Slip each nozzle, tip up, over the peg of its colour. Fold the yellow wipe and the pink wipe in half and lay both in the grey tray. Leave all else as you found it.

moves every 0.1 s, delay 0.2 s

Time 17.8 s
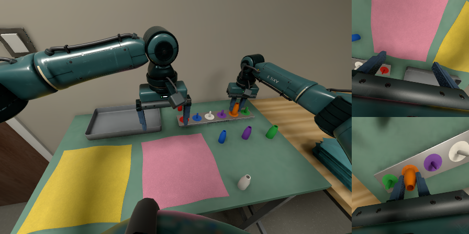C541 R564605382499600500400499503034e591554311 L486576327500600500402500480110e418531299 E490541

hold
hold
R500492500
R500478500
R503468496501501499500
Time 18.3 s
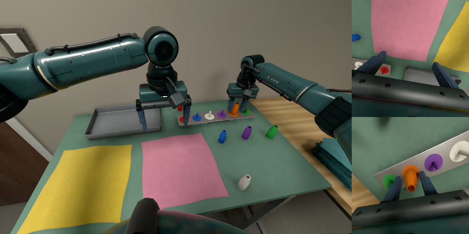C541 R563604381499600500400499503044e591553311 L486576327500600500402500480110e418531299 E490541

R509465489502502499500
R518474480504504499500
R527488471507506499500
R532500465508508499500
R532503464508508499500
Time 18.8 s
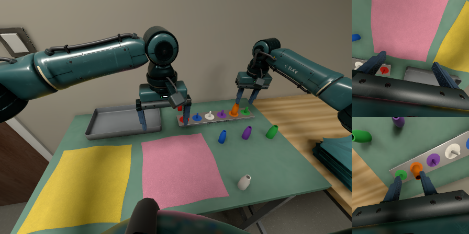C541 R571590373502600507400501509044e603549303 L486576327500600500402500481110e418531299 E490541

R531503464508507499500
R532503464508507499500
R528503468507507499500
R522502475505505499500
R513501484503503499500
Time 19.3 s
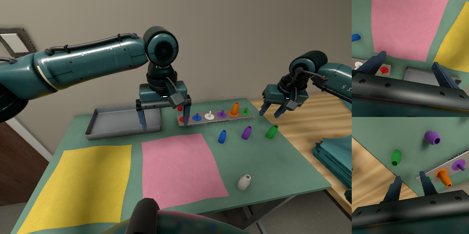C541 R588592354506597523403500523044e622545276 L486576327500600500402500480110e418531299 E490541

R506501493
hold
hold
hold
hold
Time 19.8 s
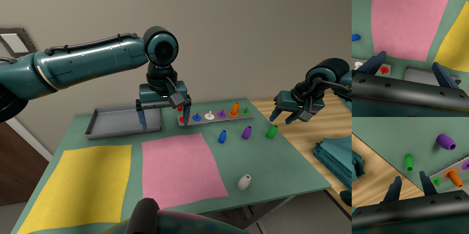C541 R592592350507597525403500526044e624543270 L486576327500600500402500480110e418531299 E490541

hold
R501500500
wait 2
R500500501
hold
R500502500
R499510499
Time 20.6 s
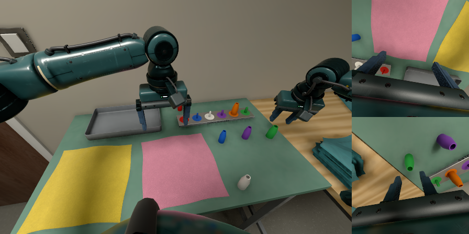C541 R592592350507597525403500526044e624543271 L486576327500600500402500480110e418531299 E490541

R499520499500499501500
R499528500
R499530500
R499526500
R500519500
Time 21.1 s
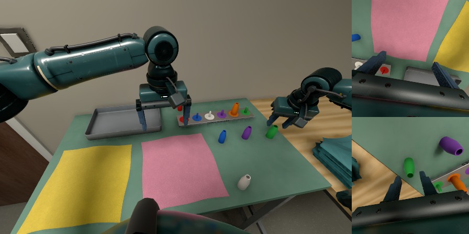C541 R592602350506597525403500525044e624544270 L486576327500600500402500481110e418531299 E490541

R500510500
hold
R500500500
hold
R500500500500500500478
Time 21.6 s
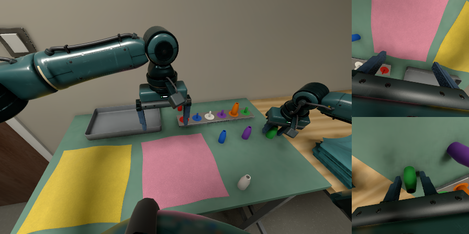C541 R591609350506597525403500525044e624545271 L486576327500600500402500480110e418531299 E490541

hold
hold
hold
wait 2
R500497500
R500484500
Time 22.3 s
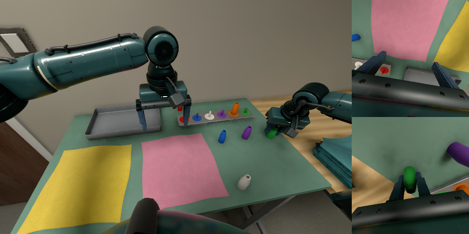C541 R591609350506597525403500525027e624545271 L486576327500600500402500480110e418531299 E490541

R499470503
R495467516500499500500
R489470531500497500500e488505531
R484480543500495500500
R483489548500495499500
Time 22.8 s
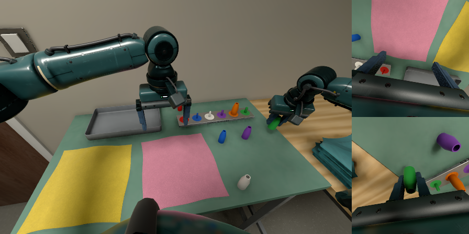C541 R589595357505597525403499523027e622546277 L486576327500600500402500480110e418531299 E490541

R483494549500495499500
R483496548500494500500
R486500538501495500500
R490504527
R496504514501499499500
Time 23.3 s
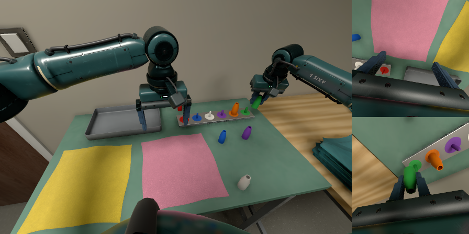C541 R580592382503597525401500513027e607549299 L486576327500600500402500480110e418531299 E490541

R499502504
hold
hold
R499507500
R499514499
